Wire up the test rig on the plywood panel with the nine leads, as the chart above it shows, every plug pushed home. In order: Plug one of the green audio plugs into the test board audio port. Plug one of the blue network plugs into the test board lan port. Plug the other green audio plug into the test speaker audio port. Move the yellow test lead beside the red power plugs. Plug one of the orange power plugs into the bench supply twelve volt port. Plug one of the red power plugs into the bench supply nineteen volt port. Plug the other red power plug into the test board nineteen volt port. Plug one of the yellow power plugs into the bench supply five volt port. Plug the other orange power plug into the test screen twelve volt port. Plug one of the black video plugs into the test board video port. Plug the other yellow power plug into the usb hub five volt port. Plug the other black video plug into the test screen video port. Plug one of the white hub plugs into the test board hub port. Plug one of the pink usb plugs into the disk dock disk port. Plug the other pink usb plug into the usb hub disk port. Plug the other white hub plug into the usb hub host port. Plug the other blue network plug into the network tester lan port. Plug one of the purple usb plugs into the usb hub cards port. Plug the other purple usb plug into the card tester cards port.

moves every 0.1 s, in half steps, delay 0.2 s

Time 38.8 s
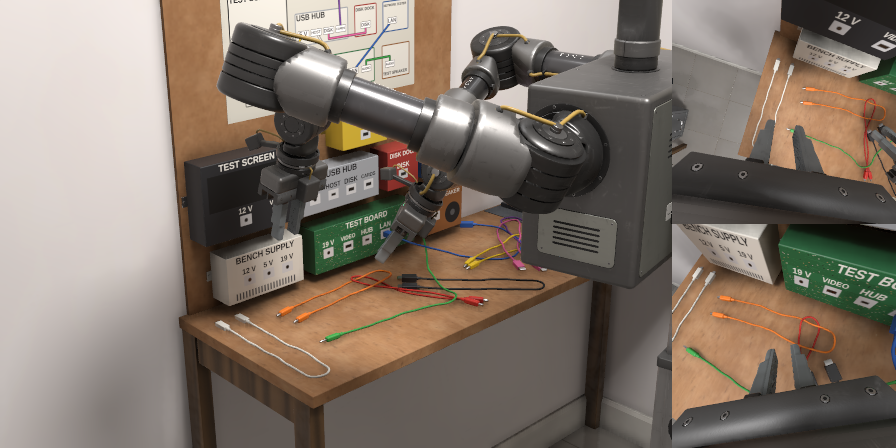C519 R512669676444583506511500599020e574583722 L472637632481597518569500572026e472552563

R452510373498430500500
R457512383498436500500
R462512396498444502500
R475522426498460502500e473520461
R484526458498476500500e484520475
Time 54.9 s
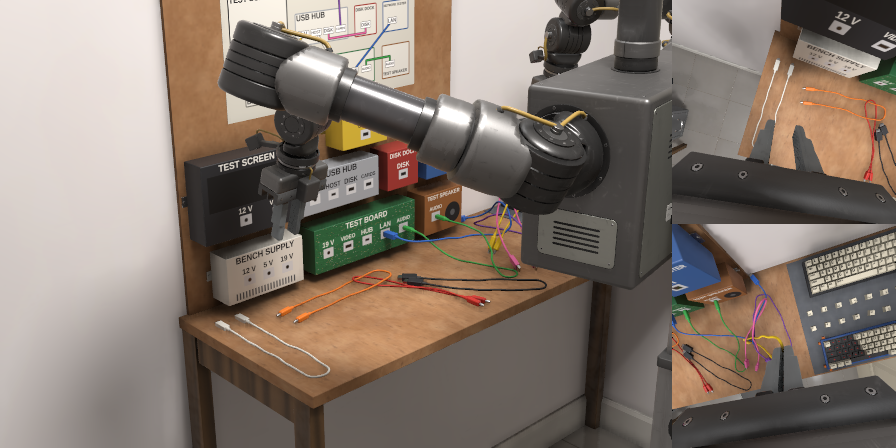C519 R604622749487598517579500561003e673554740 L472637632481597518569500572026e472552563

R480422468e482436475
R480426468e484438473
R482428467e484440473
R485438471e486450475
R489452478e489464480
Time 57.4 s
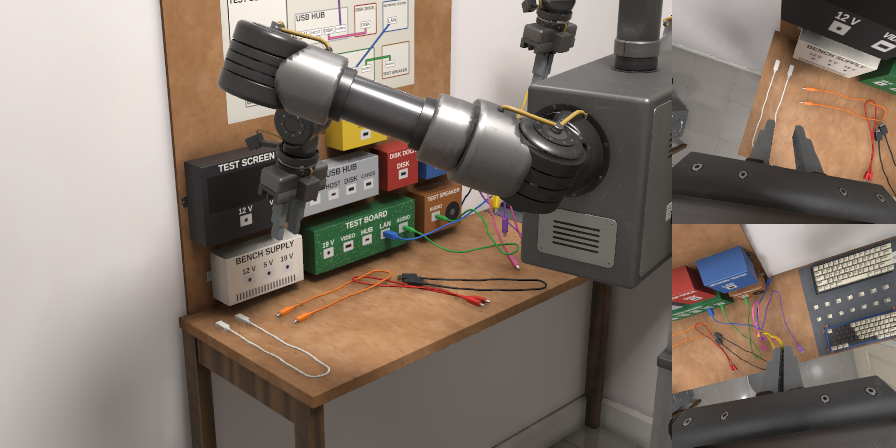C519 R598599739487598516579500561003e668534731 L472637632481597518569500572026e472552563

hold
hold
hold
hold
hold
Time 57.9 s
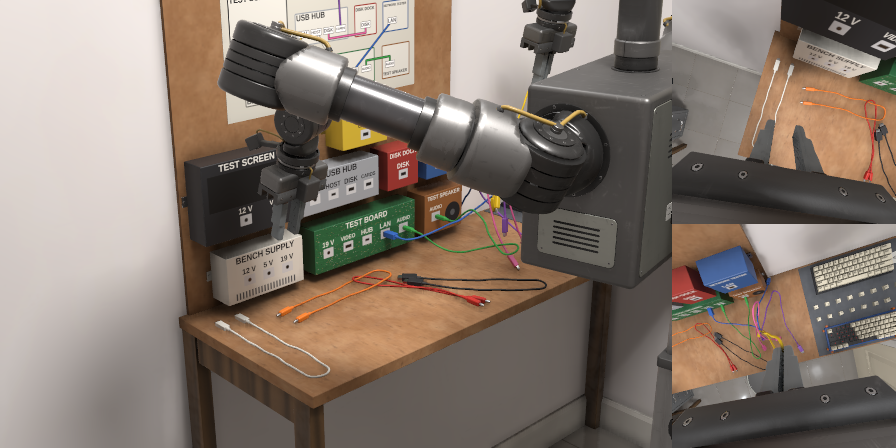C519 R598599739487598516579500561003e668534731 L472637632481597518569500572026e472552563

hold
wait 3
R498498498500490500500
R493498497500480500500
R488496494500464500500
R484494493500452500500
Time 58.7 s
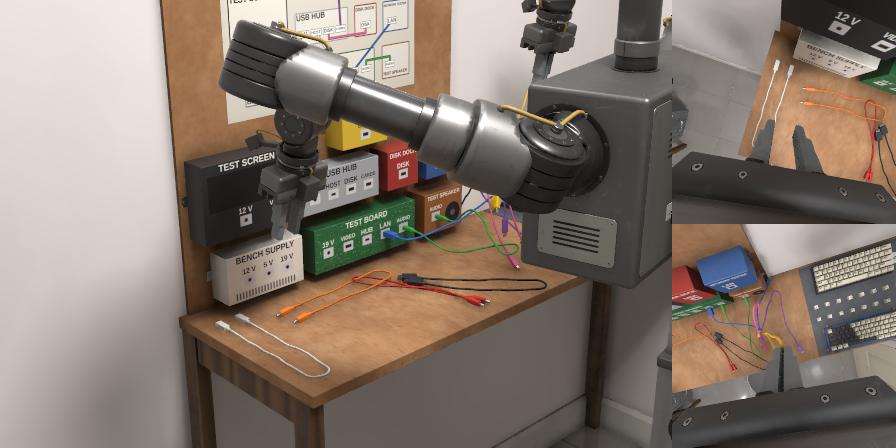C519 R598599739487598516577500564003e668534731 L472637632481597518569500572026e472552563

R482494492500440500500
R480494492500436500500e500502502
R479494490500434500500e498500500
R477492491500434502500e496498499
R479494490500432500500
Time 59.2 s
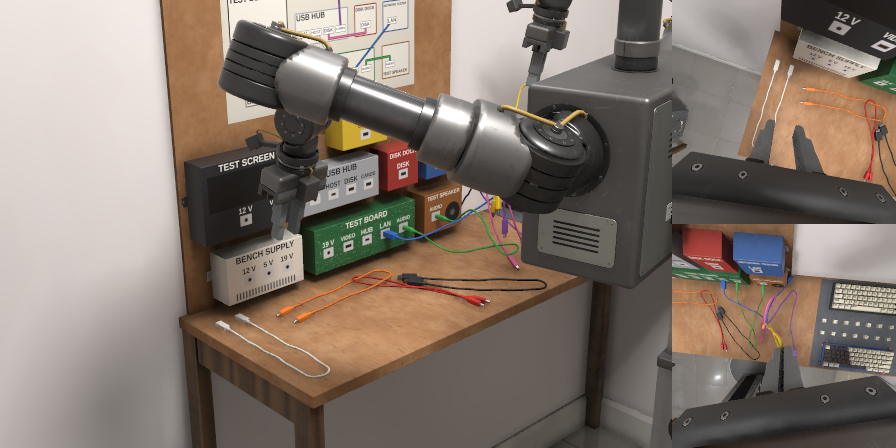C519 R594598737482598509541500591003e668535732 L472637632481597518569500572026e472552563

R479494490500434500500
R479494490500434500500
R477494491500434500500
R479494490500434500500e475486498
R479494490500432500500e472482496
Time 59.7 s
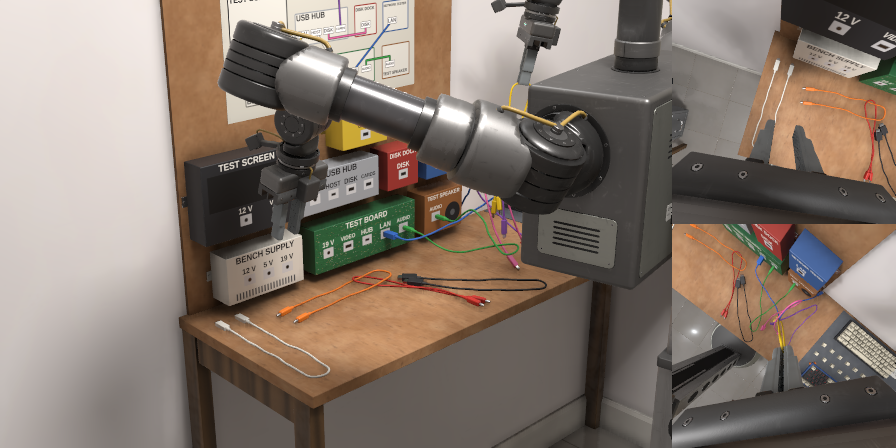C519 R588597735480598496481500598003e664534733 L472637632481597518569500572026e472552563

R479494490500434502500e470482495
R479494490500436500500
R482494492500440500500
R484494493500444500500
R487496495498458500500
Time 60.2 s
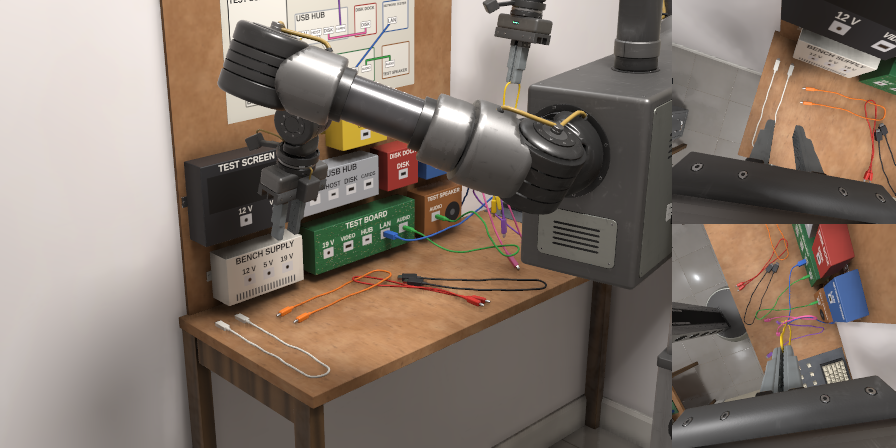C519 R584596733484598487436500577003e656530731 L472637632481597518569500572026e472552563

R491496496500472500500
R497498497500486500500
hold
hold
hold
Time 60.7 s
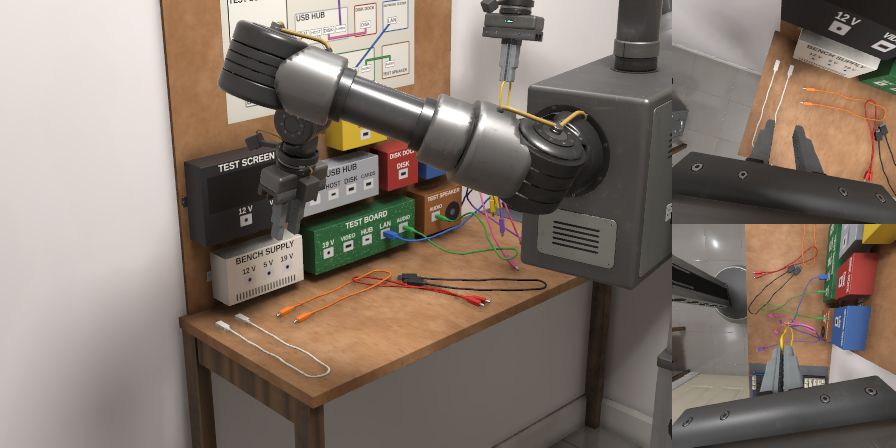C519 R581595732488598483418500557003e652528731 L472637632481597518569500572026e472552563

hold
hold
hold
hold
hold
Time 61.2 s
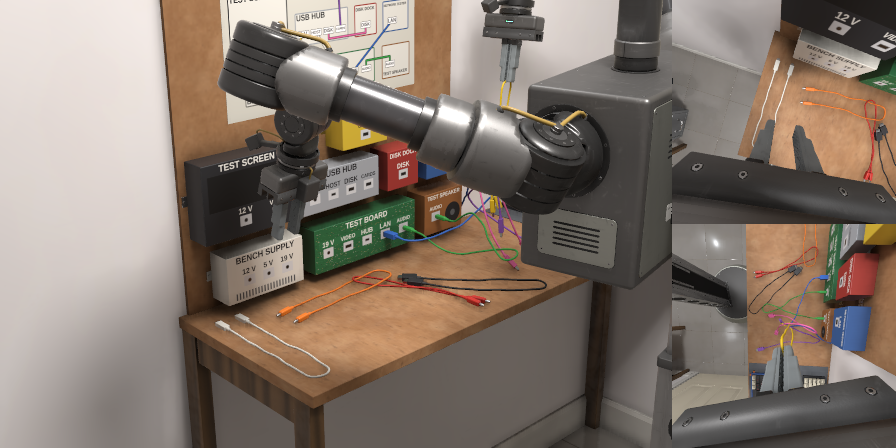C519 R581595732488598483418500557003e652528731 L472637632481597518569500572026e472552563

hold
R511508514498504502500
R523518528497508503500
R536528541493514504500
R544532547493516506500
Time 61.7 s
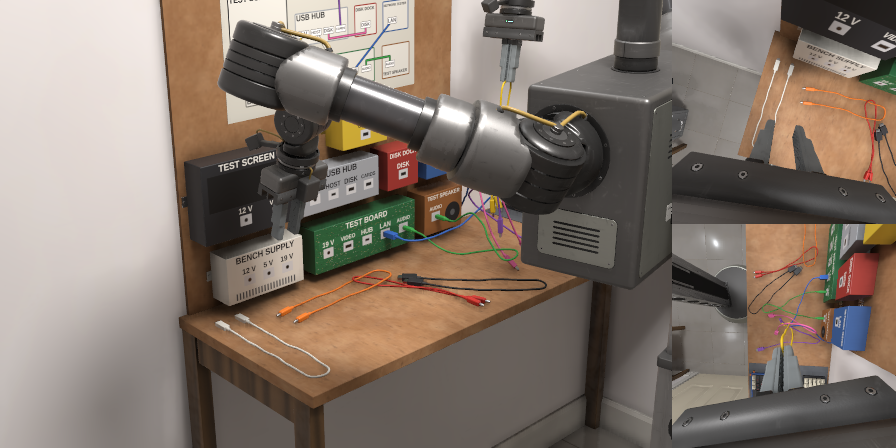C519 R582596733487598483419500558003e654530732 L472637632482597518569500572026e472552563

R547536551493518506500
R544534549495518505500e550538511
R544534549495518505500
R544534549495518505500
R546536549493518506500
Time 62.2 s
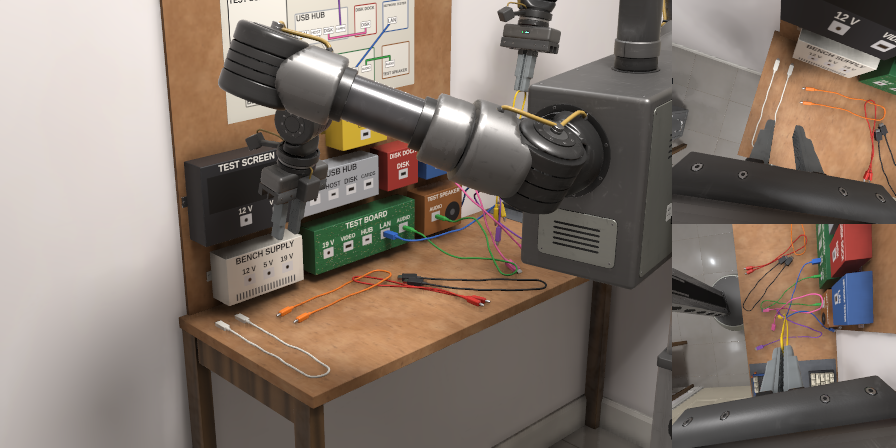C519 R593604745480596479427500569003e666540736 L472637632481597518569500572026e472552563

R545536551494518508500
R545534551495518507500
R545534551495520507500
R546534549495520505500e534552506
R547536551495518507500
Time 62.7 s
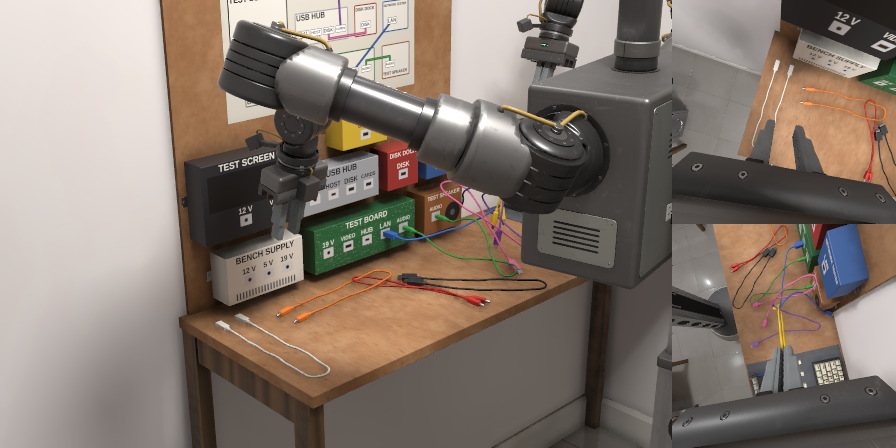C519 R603613757471593478439500579003e676552738 L472637632481597518569500572026e472552563

R547536551495518507500
R545534553497518507500
R545534551497518507500
R545534551497518507500
R545536551497518507500
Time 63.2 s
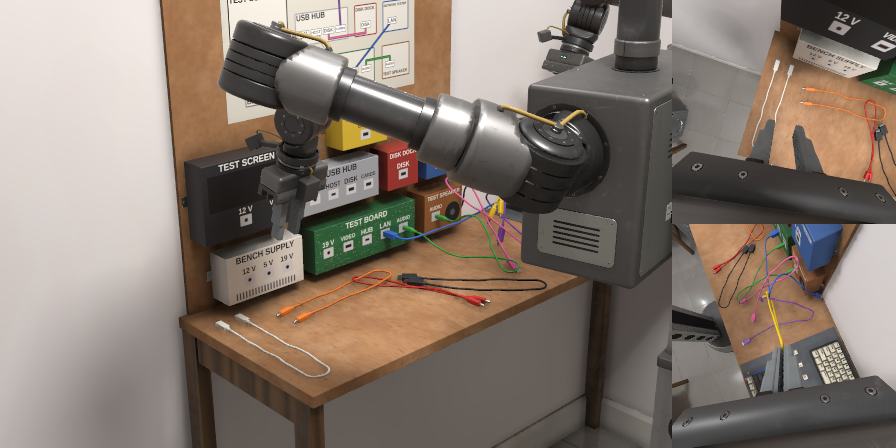C519 R615622771461590479453500588003e683563738 L472637632481597518569500572026e472552563

R547536551497520507500
R547536551497520507500e511538502
R544534549498518509500
R538528542499514506500
R528520533499512504500
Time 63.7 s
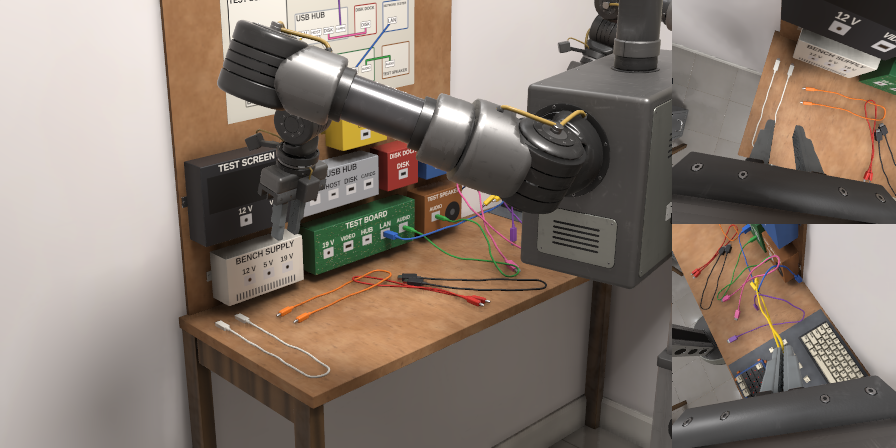C519 R625630782453587483467500594003e686571739 L472637632481597518569500572026e472552563

R514512517
hold
hold
R500498498500500502500
hold
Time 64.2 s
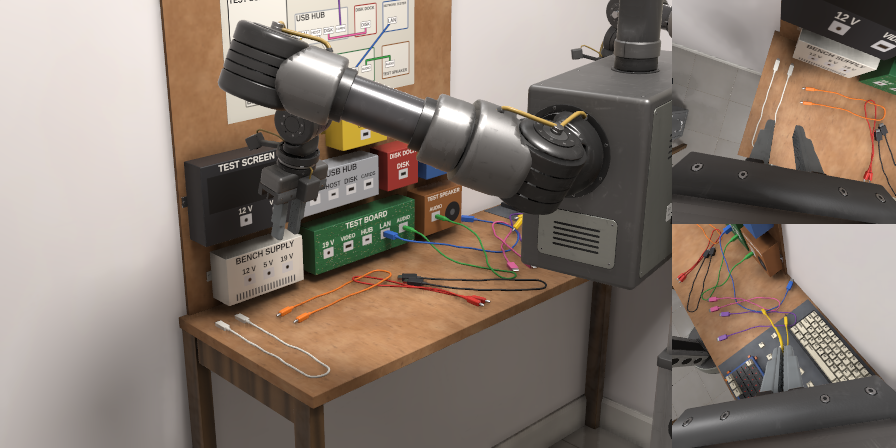C519 R630634788450585486473500596003e685572739 L472637632481597518569500572026e472552563

hold
R500500500
R495496497 L495500495
R484486485500502498500 L483496481
R468470468501506496500 L467494463
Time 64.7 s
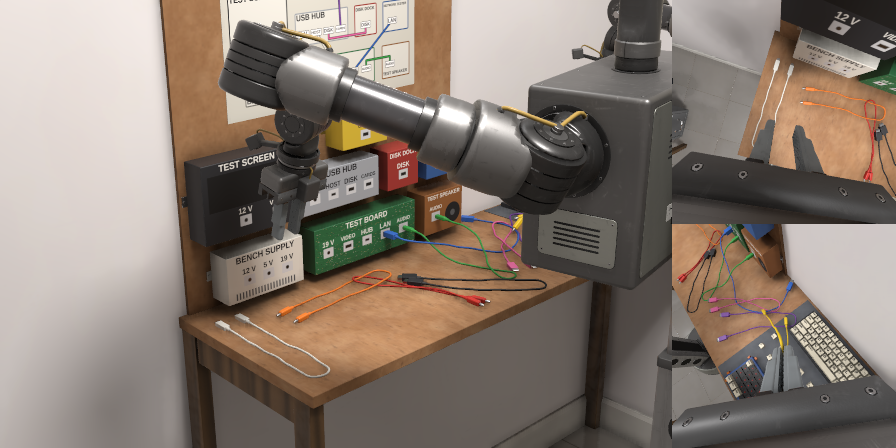C519 R630634788449585486473500596003e686573739 L472637632481597518570500572026e472552563

R447450447501508494500 L449490440
R429432430503508493500 L439488430
R418424420502508491500e501474496 L447490438
R417420416502508489500e489454498 L462494460
R423416415502508489500e479436499 L481498482
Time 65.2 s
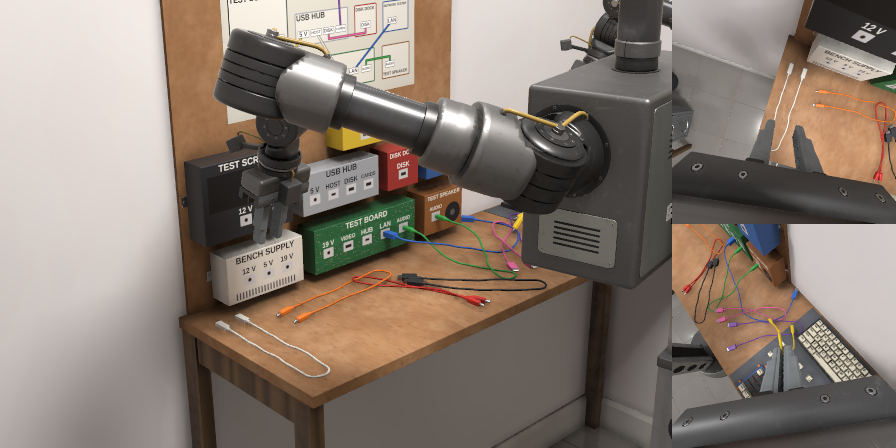C519 R619624777452587490478500598003e689572737 L462635621481597518569500572026e471554548

R431412415500508490500
R433406415500510490500
R432412409500508490500
R424432401500506492500
R418456394499504494500e447428492
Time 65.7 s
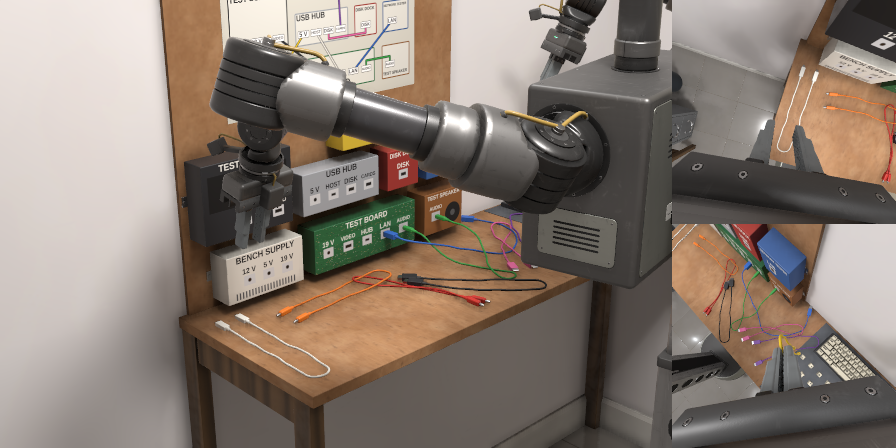C519 R600601754461592495487499599003e681555737 L459634617481597518569500572026e471554546

R413474389e440432491
R410484387498500498500
R410488385498500498500
R408488384
R408488386498500498500e401434480
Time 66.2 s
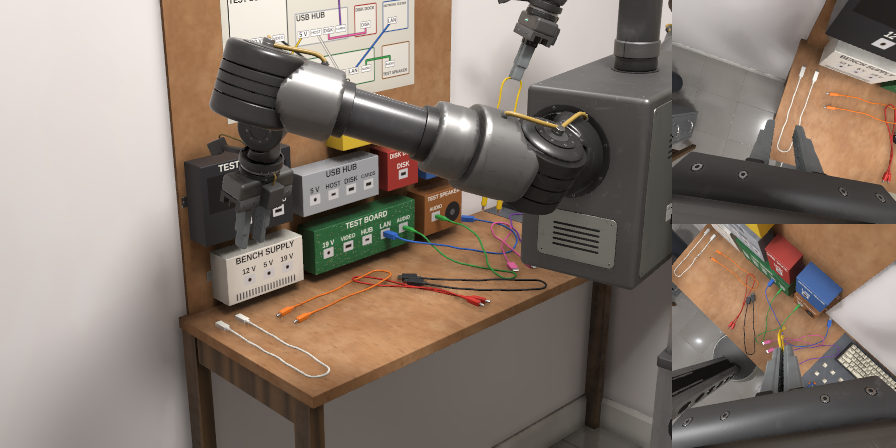C519 R579594728464593497489499599003e665538735 L459634617481597518569500572026e471554546

R408490386498500498500e392432469
R410492385
R410498385498500500500
R410510385
R408522386e369468448
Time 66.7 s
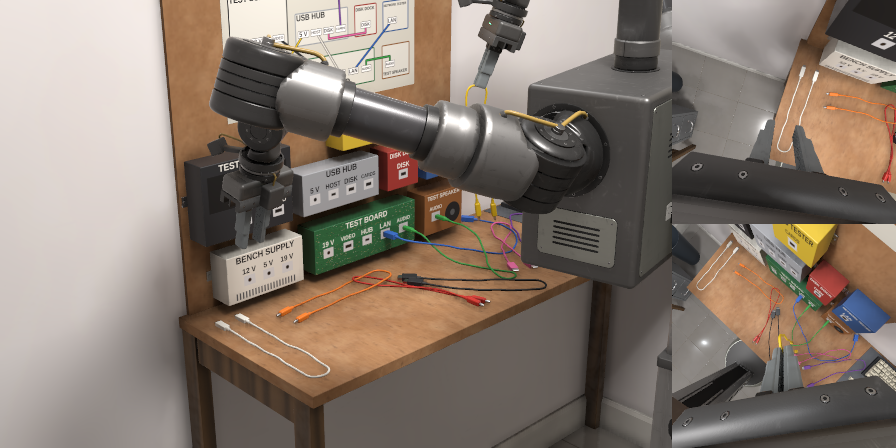C519 R560592703465594497490500599003e639523728 L459635617481597518569500572026e471554546

R408528386e369474438
R410528385500500500500
R410526385
R410526385
R410528387e383506412
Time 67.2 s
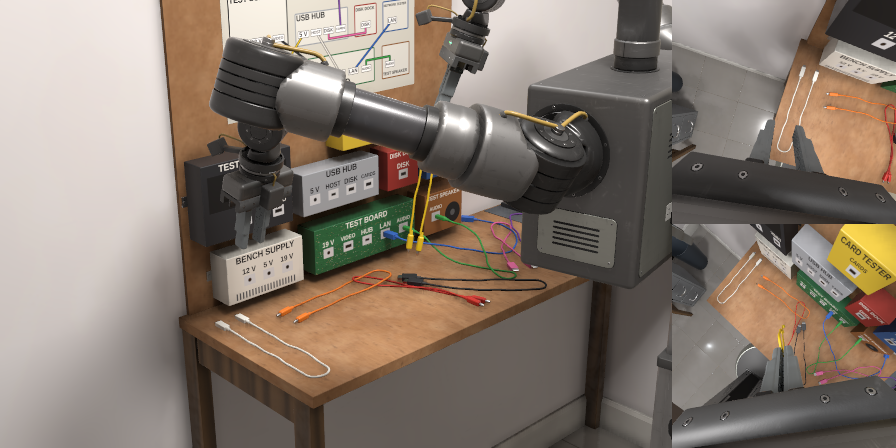C519 R536598672466594497490499600003e607517712 L459635617481597518569500572026e471554546

R410528387e392510404
R410528387e399516400
R413526389e407522398
R416526394e417528398
R426522408e436528408
